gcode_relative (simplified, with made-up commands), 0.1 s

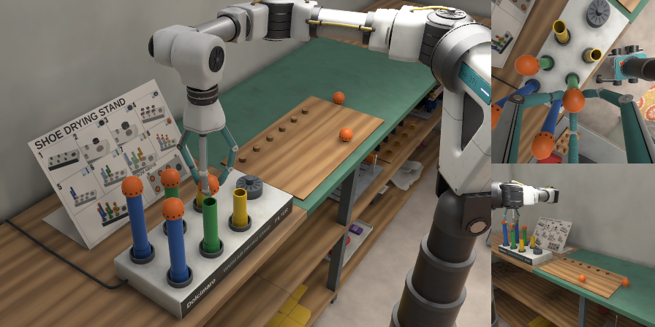R 551 -77 1075, -1 3 -100, -78 63 3, 36, tips 0 -24 199, 22 12 199, -20 12 199. Base. Camera 578 773 1742, -10 -80 -58, -99 12 1

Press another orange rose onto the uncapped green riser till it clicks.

G91 G1 X0.4 Y0.0 Z-0.2 A0.0 B0.0 C0.0 S20.9
